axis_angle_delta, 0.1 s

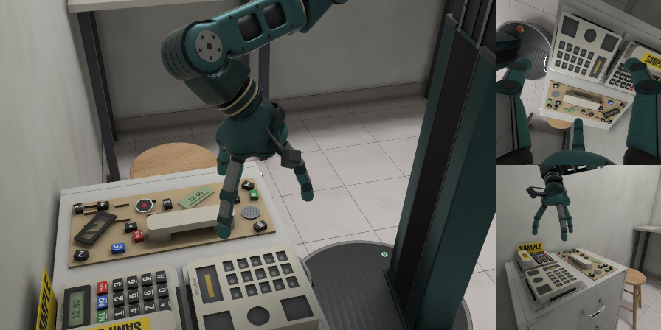R 377 329 219, 0 0 -100, 100 0 0, 148, tips 0 -84 153, 73 42 153, -73 42 153. Base. Camera 411 914 696, -4 -81 -58, -100 5 0

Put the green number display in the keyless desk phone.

position: 1.6 0.1 0.0; rotation: 0.58 -0.64 0.51 4.9; gripper: 14.1; thumb: 0.0 0.7 0.0; index: -0.6 -0.3 0.0; middle: 0.6 -0.3 0.0
base: 0.0 0.0 0.0
